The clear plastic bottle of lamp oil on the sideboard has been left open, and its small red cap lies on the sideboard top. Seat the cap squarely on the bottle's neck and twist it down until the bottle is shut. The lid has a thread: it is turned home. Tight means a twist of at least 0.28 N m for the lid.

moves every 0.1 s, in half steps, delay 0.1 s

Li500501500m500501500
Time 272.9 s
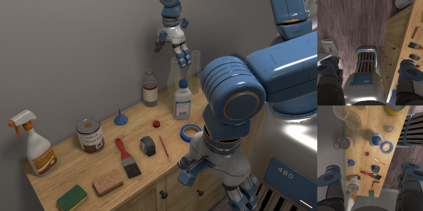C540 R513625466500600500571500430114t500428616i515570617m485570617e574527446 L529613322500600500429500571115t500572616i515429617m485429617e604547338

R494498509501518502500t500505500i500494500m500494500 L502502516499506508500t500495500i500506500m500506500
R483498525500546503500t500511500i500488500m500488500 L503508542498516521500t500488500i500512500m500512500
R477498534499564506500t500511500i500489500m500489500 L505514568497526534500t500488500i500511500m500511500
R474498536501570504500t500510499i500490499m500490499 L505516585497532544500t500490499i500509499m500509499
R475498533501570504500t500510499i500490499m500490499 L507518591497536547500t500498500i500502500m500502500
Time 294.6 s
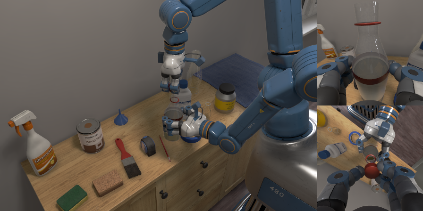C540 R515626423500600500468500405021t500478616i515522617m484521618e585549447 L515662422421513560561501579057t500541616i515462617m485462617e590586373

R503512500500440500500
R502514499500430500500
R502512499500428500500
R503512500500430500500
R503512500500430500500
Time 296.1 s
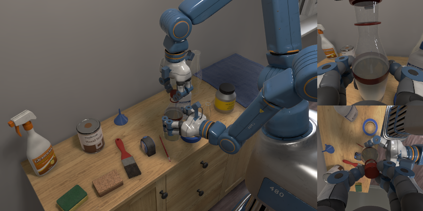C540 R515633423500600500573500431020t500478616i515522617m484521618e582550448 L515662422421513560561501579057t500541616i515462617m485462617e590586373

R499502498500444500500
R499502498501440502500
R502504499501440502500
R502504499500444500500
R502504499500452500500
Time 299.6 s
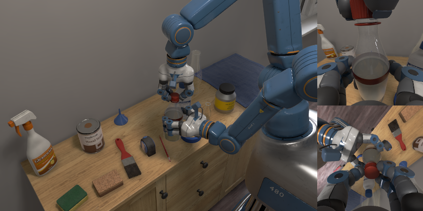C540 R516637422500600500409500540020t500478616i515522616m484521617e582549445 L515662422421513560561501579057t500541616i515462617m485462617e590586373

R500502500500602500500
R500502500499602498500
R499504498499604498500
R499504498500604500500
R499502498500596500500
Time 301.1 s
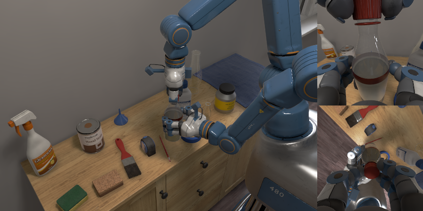C540 R515637422500600500503500600023t500477616i517522616m485523618e581549444 L515662422421513560561501579057t500541616i515462617m485462617e590586373

R502502499500448500500t500497500i500503500m501504500
R502500499500460500500i500501500m501504500
R502500499498478501500
Rm501501500
R501498502500498500500t500499500i499500500
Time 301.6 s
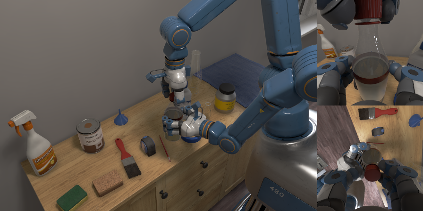C540 R515638421500600500467500595030t500473616i517525616m486527618e581549444 L515662422421513560561501579057t500541616i516462617m485462617e591586373

Rm499500500
Rt500499500i498501501
Rt500503500i498500501m499496500
Rt500505500i499497501m500494500
Rt500505500
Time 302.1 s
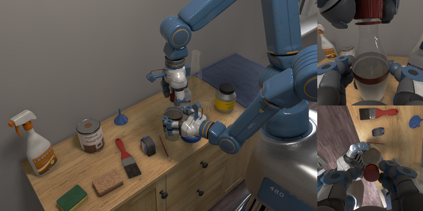C540 R515638422500600500467500594029t500474616i515525617m485526618e581549444 L515662422421513560561501579057t500541616i516462617m485462617e590586373

Rt500505500i500495500m500494499
Rt500500499i500495500m500499499
Ri500495500
Rt500499500i500495500 Lt500486498i500511498m503512497
Ri500494500
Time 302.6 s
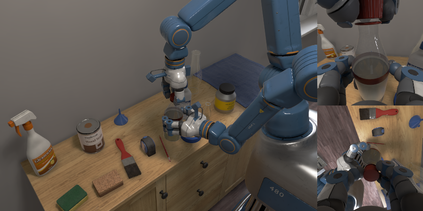C540 R515638422500600500467500594023t500476616i515520618m485524618e581549444 L515662422421513560561501579057t500541616i516462617m485462617e590586373

Rt500508497i500494497m500492497
Rt500516491i500490493m500487494
Rt500515492
Rt500515491i499489493m501487493
Rt500514492i499490494
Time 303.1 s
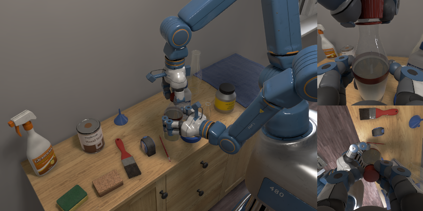C540 R515638422500600500467500594018t500478615i516516616m484522617e581549444 L515662422421513560561501579057t500541616i516462617m486462617e591586373

Ri499489494m502486493
Rt500514492
hold
Rt500515491i498488493m503485492
hold
R502496499t500516490m503484492
hold
Rt500517490i498487493 Lt500486497i498511498m501512497
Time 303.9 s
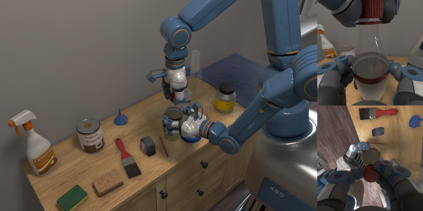C540 R515638422500600500467500594017t500479614i516516616m484522617e581549444 L515661422421513560561501579057t500541616i516462617m486462617e591586373

Ri498487492m503483491
Rt500517489
R500496500500514500500t500518488i497485491m504481490
R500496500500538500500t500519487i497485490m504481489
R500498500500552500500m504480489
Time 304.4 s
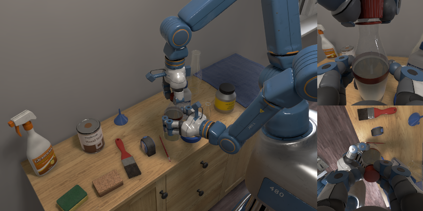C540 R515638422500600500480500598016t500480614i517515616m485522617e581549444 L515661422421513560561501579057t500541616i516462617m486462617e591586373

R500498500500556500500i495487491
R498496501498556501500i493488492m500479488
R500496503498552501500i491490494
R501496502500544500500i489490494m495477487
R500496500500538500500
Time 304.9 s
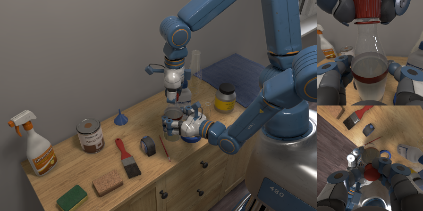C540 R515638422500600500527500596015t500480614i522512614m493524617e581549443 L515662422422513561562502579056t500540615i516461618m486460617e590586373

R498498501498526501500i487492494m491476486
R500498503498514501500 Lt500489498i497513496m501515496
R501496502t501518488i486493495m489474485
hold
hold
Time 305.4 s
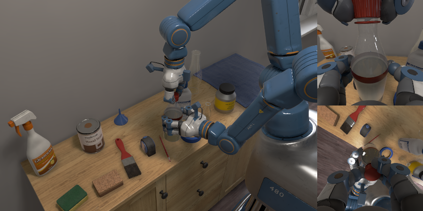C540 R515638422500600500537500593015t500480614i523511614m493525618e581549443 L515662422422513562562502578056t500540615i517461618m486460617e590586373

R500498500501488502500t501515491i485497497m488479489
R500498500501472502500t501511494i484500499m488482491
R502496499500468500500t501508496i484501500m488484493
R502496499500470500500t501507497i485501500m490486494
R502498499498476501500t501506497i487500499m492487494
